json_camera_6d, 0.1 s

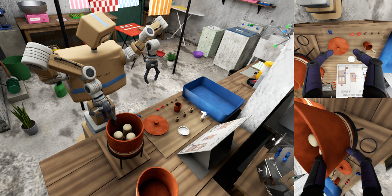R -185 147 866, 37 87 33, -73 5 68, 5, tips 0 -6 144, 0 16 147. L 32 -121 1068, -1 82 58, 78 -36 51, 51, tips 0 35 146, 0 -33 147. Base. Camera 907, 9 -75 -65
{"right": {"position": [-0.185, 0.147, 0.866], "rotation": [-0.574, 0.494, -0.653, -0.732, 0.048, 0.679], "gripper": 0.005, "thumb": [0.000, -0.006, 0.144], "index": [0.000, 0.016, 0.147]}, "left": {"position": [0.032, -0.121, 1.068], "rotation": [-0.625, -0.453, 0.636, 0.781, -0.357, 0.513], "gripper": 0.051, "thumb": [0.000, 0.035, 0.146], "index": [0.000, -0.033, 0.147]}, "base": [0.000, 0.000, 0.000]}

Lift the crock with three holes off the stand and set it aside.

{"right": {"position": [-0.181, 0.142, 0.857], "rotation": [-0.581, 0.491, -0.649, -0.673, 0.160, 0.723], "gripper": 0.000, "thumb": [0.000, 0.017, 0.129], "index": [0.000, -0.030, 0.119]}, "left": {"position": [0.032, -0.120, 1.068], "rotation": [-0.625, -0.453, 0.636, 0.781, -0.357, 0.513], "gripper": 0.051, "thumb": [0.000, 0.035, 0.146], "index": [0.000, -0.034, 0.147]}, "base": [0.000, 0.000, 0.000]}
